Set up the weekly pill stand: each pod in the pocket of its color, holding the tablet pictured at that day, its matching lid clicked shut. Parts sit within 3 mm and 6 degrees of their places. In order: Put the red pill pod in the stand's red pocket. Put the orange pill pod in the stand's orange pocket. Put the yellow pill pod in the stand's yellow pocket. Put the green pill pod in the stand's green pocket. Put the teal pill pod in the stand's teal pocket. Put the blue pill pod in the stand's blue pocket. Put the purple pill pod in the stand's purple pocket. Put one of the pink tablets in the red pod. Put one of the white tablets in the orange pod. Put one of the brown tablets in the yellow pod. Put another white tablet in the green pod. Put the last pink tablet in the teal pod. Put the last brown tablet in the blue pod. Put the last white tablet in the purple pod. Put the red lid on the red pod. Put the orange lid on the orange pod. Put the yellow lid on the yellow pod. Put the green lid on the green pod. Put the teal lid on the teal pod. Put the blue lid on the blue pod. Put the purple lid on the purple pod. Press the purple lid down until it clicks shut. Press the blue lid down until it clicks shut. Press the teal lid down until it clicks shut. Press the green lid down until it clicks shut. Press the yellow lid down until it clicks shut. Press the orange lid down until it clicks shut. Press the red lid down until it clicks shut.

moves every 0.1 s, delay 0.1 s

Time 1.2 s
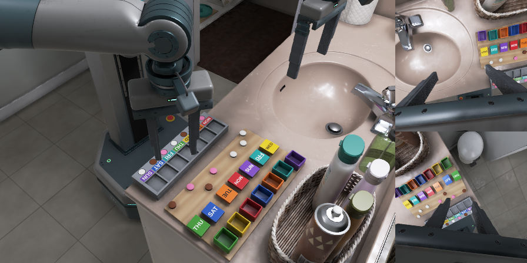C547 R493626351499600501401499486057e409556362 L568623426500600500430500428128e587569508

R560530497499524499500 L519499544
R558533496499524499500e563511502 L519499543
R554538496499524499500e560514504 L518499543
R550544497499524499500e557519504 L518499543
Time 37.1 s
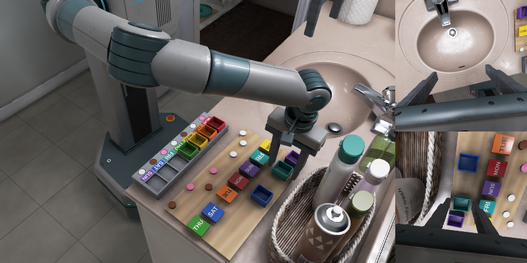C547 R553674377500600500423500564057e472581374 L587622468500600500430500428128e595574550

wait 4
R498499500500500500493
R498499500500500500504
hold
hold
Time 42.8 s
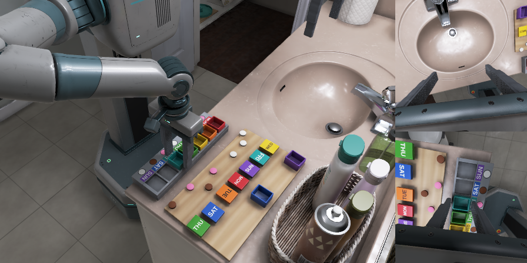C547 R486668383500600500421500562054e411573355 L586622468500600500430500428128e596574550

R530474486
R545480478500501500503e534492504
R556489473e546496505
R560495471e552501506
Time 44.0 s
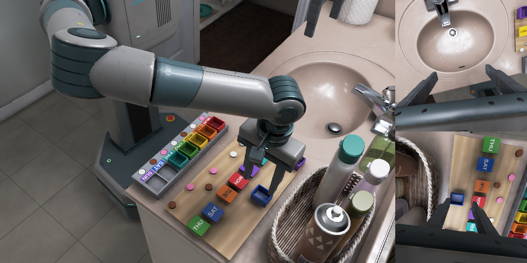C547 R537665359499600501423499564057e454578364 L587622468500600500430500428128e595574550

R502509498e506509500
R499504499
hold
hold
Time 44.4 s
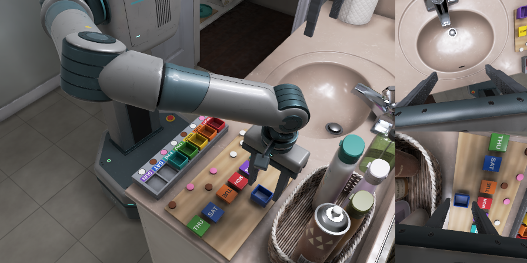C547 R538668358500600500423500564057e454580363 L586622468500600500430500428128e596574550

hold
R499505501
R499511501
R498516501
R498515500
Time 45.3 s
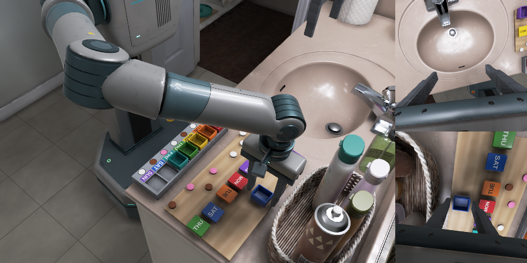C547 R538674359500600500423500564057e455583363 L587622468500600500430500428128e596574550

R499499500500499500480
hold
hold
hold
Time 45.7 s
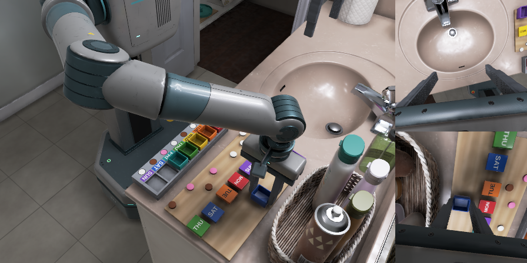C547 R538674359500600500423500563043e455584363 L587622468500600500430500428128e596574550

R499499501500500500493
R499499501500500500504
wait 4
R499493500
R498485500
R492472502
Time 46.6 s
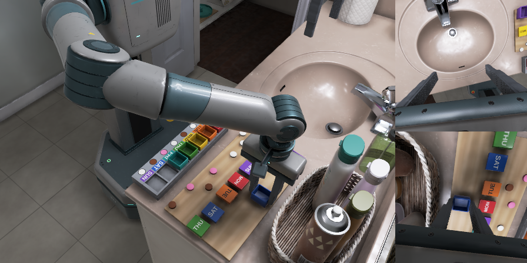C547 R538673359500600500423500563043e455583363 L587622468500600500430500428128e596574550

R483463505
R466464510
R450473515e455476491
R438485519
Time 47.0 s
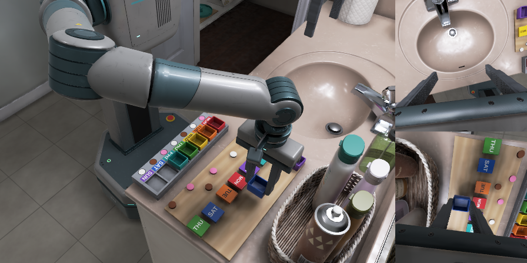C547 R530662361500600500423501563043e444574361 L587622468500600500430500428128e596574550

R434493520
R433498521501499501500
R433500521
R432500521e443498495
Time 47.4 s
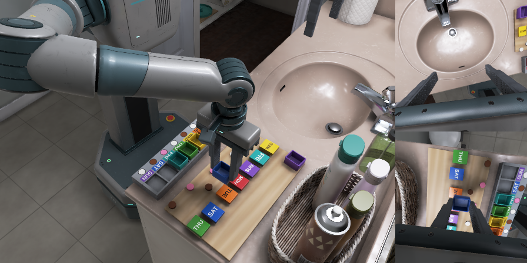C547 R508659367501600500422501563043e422571357 L586622468500600500430500428128e595575550

R433502520e443500497
R438505519500499501500e448504498
R446509517e457508499
R464513511
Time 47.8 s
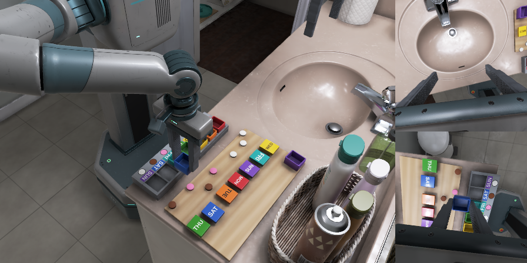C547 R483661375501600499422501562043e402571356 L586622468500600500430500428128e596574550

R481514506
R494510502
R498505501
hold
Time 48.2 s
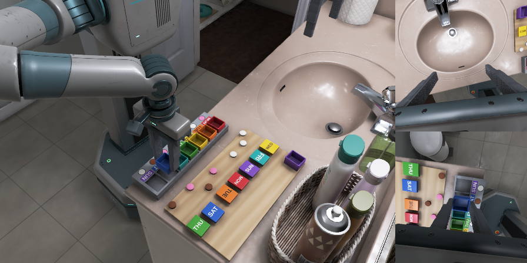C547 R478665376500600500422500562043e399574356 L586622468500600500430500428128e596574550

R499499501
hold
R500500501
R500505501
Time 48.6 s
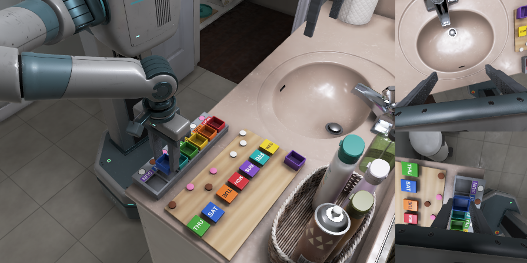C547 R478665376500600500422500562043e399574356 L586622468500600500430500428128e596574550

R500511501
R500515501
R499515501
R499513501
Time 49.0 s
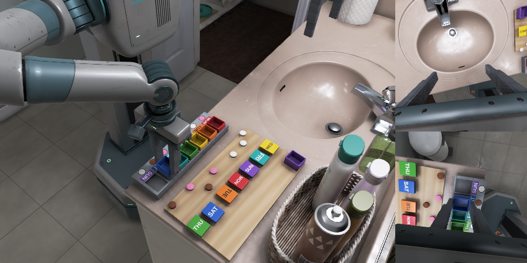C547 R478669376500600500422500562043e400576355 L586622468500600500430500428128e596574550

R499510500
hold
hold
R500500501
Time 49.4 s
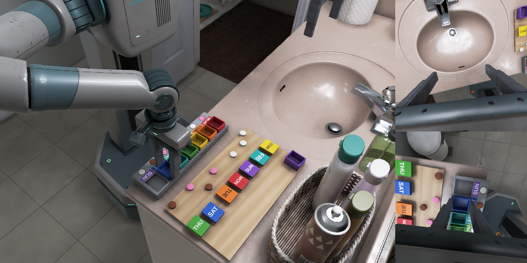C547 R478672376500600500421500562043e401578354 L586622468500600500430500428128e596574550

hold
hold
R500500501500501500511
hold
hold
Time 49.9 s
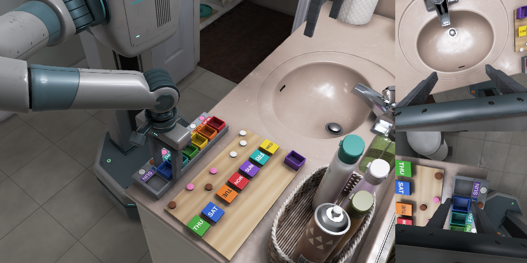C547 R478673376500600500422500562054e401578354 L586622468500600500430500428128e596574550

hold
R499496501
R499490501
R504482501e502491502
R512473502e510484504
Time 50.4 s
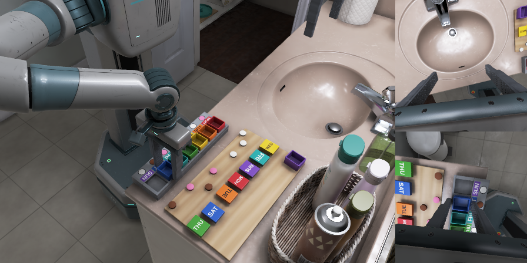C547 R478671376500600500422500563054e401576355 L586622468500600500430500428128e596574550

R527472504500501500500e526481504
R545477506500502500500e546482504
R559486507500502500503e561487505
R567493508500502500500e569492507
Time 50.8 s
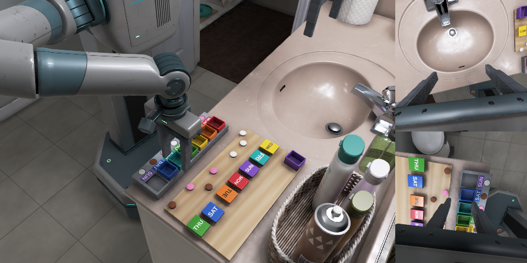C547 R489662377500600500423500564054e414570356 L586622468500600500430500428128e596574550

R568497508500502499500e569499509
R568498509500503499500e567501512
R567499509e566504515
R567500508500503499500e565506518
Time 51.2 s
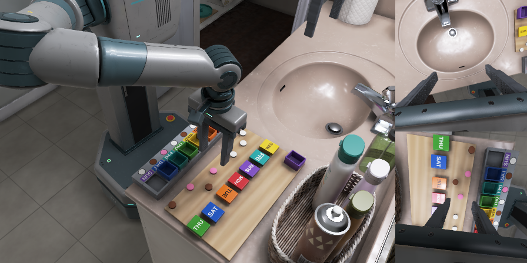C547 R514661380499600500425499566057e438569361 L587622468500600500430500428128e596574550

R567500508
R567500507499503499500
R567500508
R567501507499502499500
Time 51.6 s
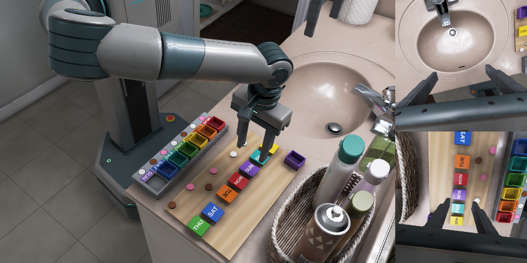C547 R538661383499600500427499568057e460572369 L587622468500600500430500428128e596574550

R562504507500502499500
R553510506500502499500
R538514504
R520515501
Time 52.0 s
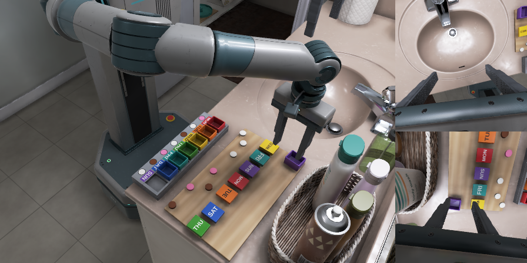C547 R560664386499600501429499570057e478580379 L587622468500600500430500428128e595574550

R507512499
hold
R498502499
hold
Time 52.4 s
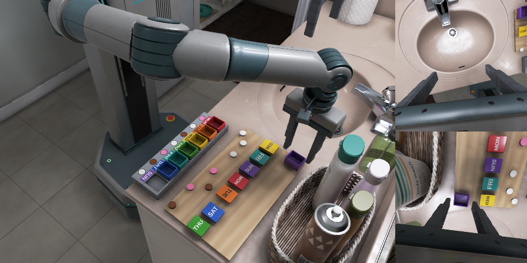C547 R564668386499600500429499570057e480582380 L586622468500600500430500428128e595574550

hold
hold
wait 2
R498499500
hold
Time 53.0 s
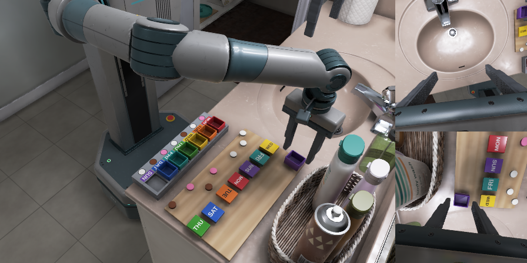C547 R563668386500600500429500570057e480582380 L587622468500600500430500428128e595574550

hold
R498505499
R497511499500501500500
R497516499
R498515500
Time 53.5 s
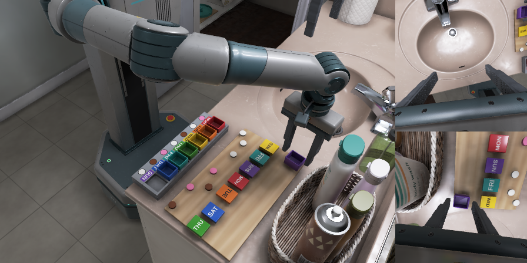C547 R563671386500600500429500571057e480584379 L587622468500600500430500428128e596574550

R498510500
R499505500
R499501500
hold
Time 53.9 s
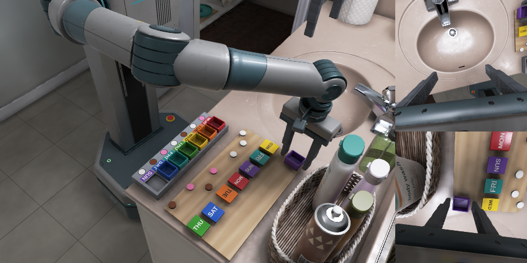C547 R563674386499600500429500571057e480586379 L587622468500600500430500428128e596574550

hold
R498499500500500499480
hold
hold
hold
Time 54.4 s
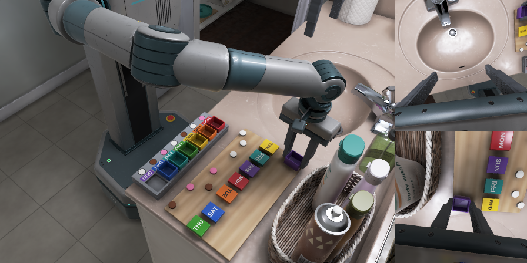C547 R563674386500600500429500571043e480586379 L587622468500600500430500428128e596574550

hold
R499499500500500500493
R499499500500500500504
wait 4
R498494501
R498487500e502493503
R495475500
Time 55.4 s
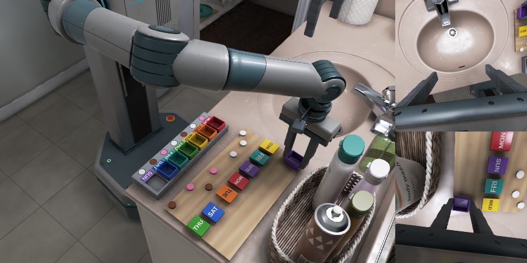C547 R563673386500600500429500571043e480585379 L587622468500600500430500428128e596574550

R489467498500499500500
R472465495500498500500
R454470492
R440481489500498500500
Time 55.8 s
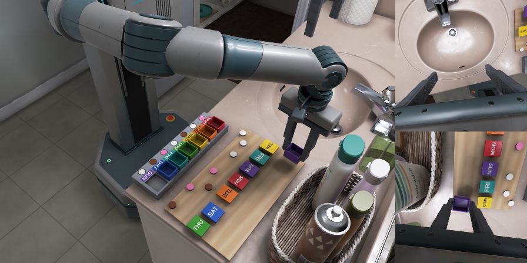C547 R558663385500600499428501570043e471576375 L587622468500600500430500428128e596574550

R433490488500498501500
R431496487501497501500e443489473
R431499487e441491476
R431499488501498501500
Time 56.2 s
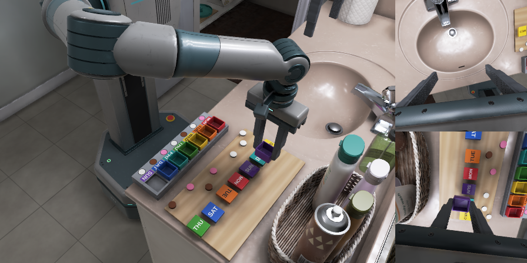C547 R535659380501600499426501568043e450570365 L586622468500600500430500428128e596574550

R430500488500498501500
R430499487500497501500
R430500487
R431500487501498501500e434504489
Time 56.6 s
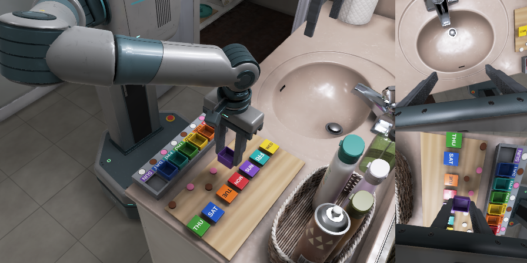C547 R511659375501600499424501566043e426570358 L586622468500600500430500428128e596574550

R431500488501498501500e435505493
R432501488500497501500e434507496
R434502488e435512499
R442506490500498501500e444514501
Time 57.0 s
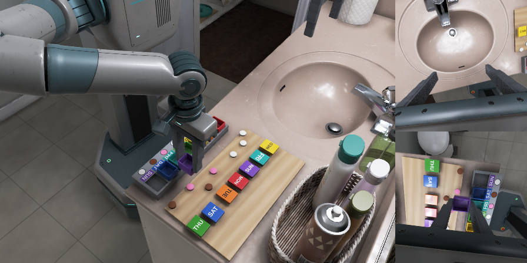C547 R487660370501600500423501563043e402572356 L586622468500600500430500428128e596574550

R453510492
R471513495
R486513498
R496508500
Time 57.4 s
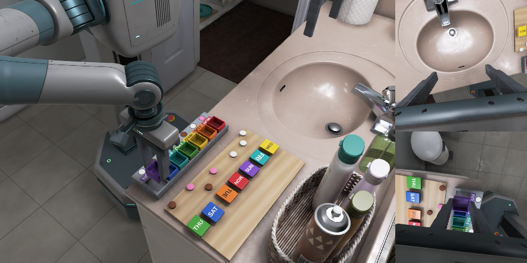C547 R471664367500600500422500562043e389577356 L586622468500600500430500428128e596574550

hold
hold
hold
hold
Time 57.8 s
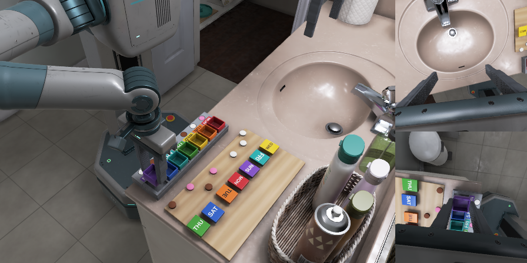C547 R471665367500600500422500562043e389577356 L586622468500600500430500428128e596574550

hold
R501499501
hold
hold
hold
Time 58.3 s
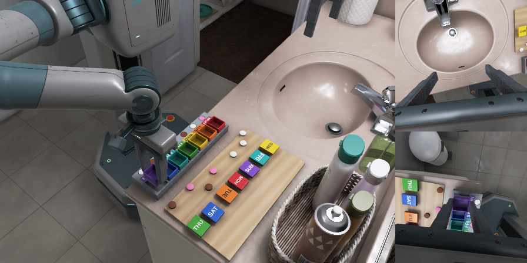C547 R471665367500600500422500562043e389577356 L586622468500600500430500428128e596574550

R500506501
R500512501
R500516501
R500515501
R500513501
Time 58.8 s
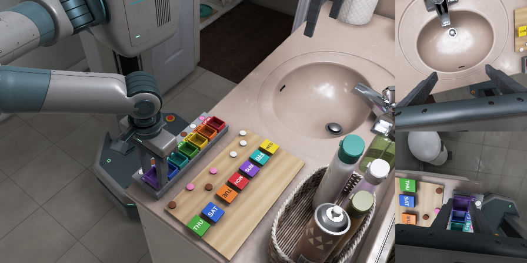C547 R472670367500600500422500562043e391579355 L586622468500600500430500428128e596574550

R500510501
R500506501
hold
hold
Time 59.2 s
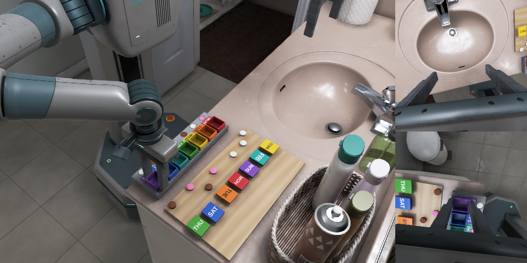C547 R472673367500600500422500562043e391581355 L586622468500600500430500428128e596574550

R499500501500499500511
hold
hold
hold
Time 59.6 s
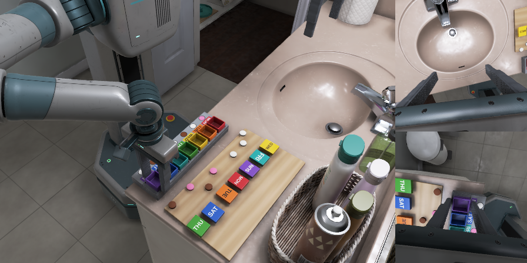C547 R472673367500600500421500562054e391581355 L586622468500600500430500428128e596574550

hold
R500493501
R502487501
R511479504
R523475508
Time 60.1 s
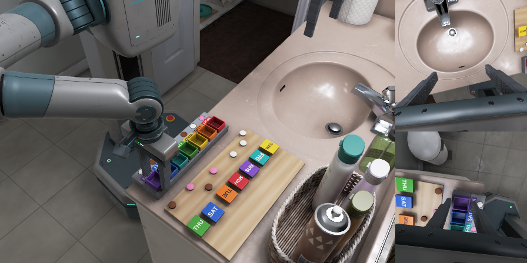C547 R473669368500600500421500562054e392579355 L586622468500600500430500428128e596574550

R540478513
R554486517500501500478
R562495520
R564501520
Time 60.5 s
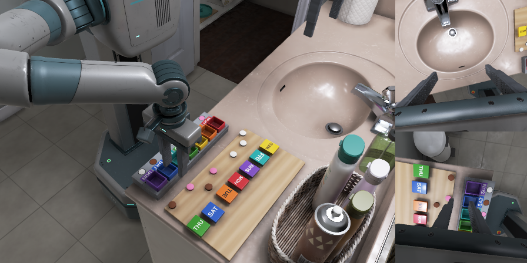C547 R490664373499600500422499562032e410574355 L586622468500600500430500428128e596574550

R557508519e564499505
R546514515e554502506
R528516510e533506503
R513515504
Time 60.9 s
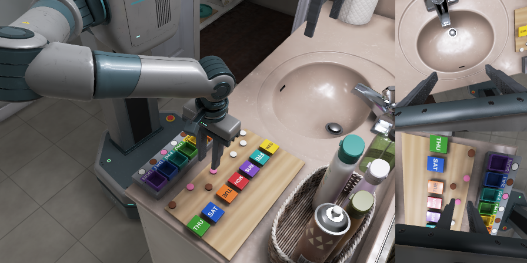C547 R507668379499600500422499562032e430574357 L587622468500600500430500428128e596574550

R503510501
hold
hold
hold
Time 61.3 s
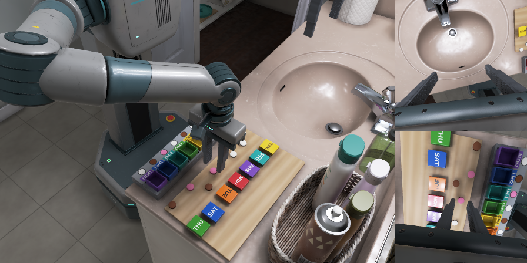C547 R508671379500600500422500562032e431576357 L586622468500600500430500428128e595574550

R499505500
R499512500
R499516500
R499515500
R499510501
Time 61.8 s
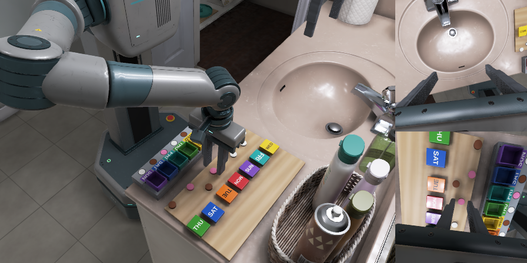C547 R508675379500600500422500562032e432579356 L586622468500600500430500428128e596574550

R499506501
hold
R499500500
hold
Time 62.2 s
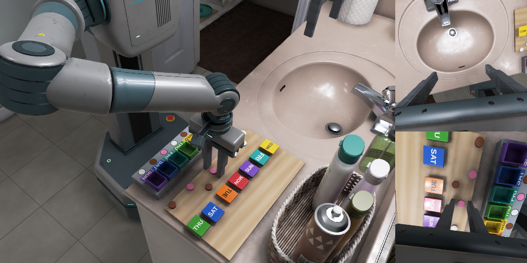C547 R508677379500600500422500562032e432580356 L586622468500600500430500428128e596574550

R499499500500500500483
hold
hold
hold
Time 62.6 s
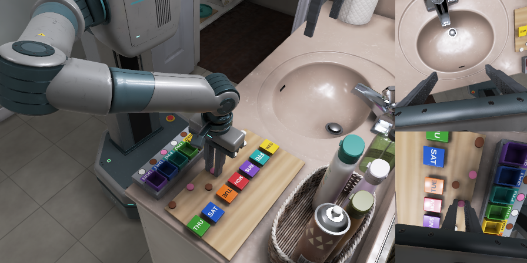C547 R508677379500600500422500562018e432580356 L586622468500600500430500428128e596574550

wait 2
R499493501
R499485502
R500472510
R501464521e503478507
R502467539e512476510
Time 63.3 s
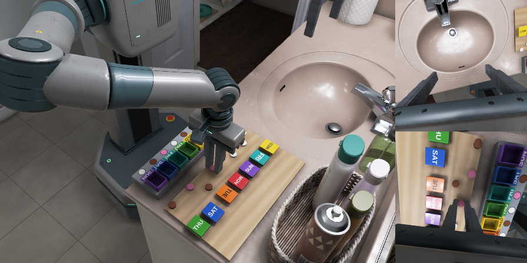C547 R508671380500600500422500562018e431575357 L586622468500600500430500428128e596574550

R503477555500499500500e523478513
R504489565500499500505
R504497567
R504504563
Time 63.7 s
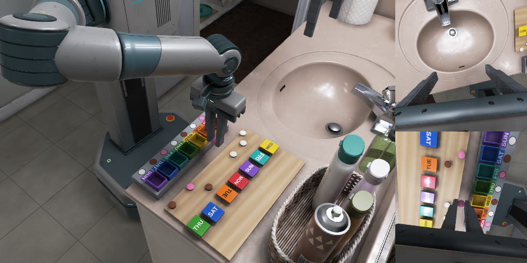C547 R510664399500600499421501562018e441568362 L586622468500600500430500428128e596574550

R502510555
R501514537
R500515518
R499511505e507506501
